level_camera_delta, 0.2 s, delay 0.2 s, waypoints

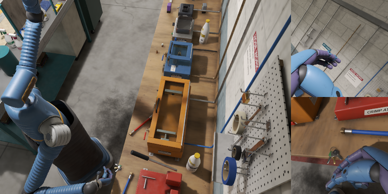R -345 1648 440, -15 51 85, 79 57 -21, 7, tips 16 23 145, 16 55 141, 6 36 77, -9 32 67. L -482 576 1064, 70 8 -71, -72 9 -69, 116, tips 15 27 139, 23 -111 142, 6 -111 142, -11 -112 137. Camera 2594, -3 84 54, 100 4 0

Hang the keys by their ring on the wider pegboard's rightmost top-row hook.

R494503505518535529495t499503499i500499500m500499499r500500499 L500500499500500500500
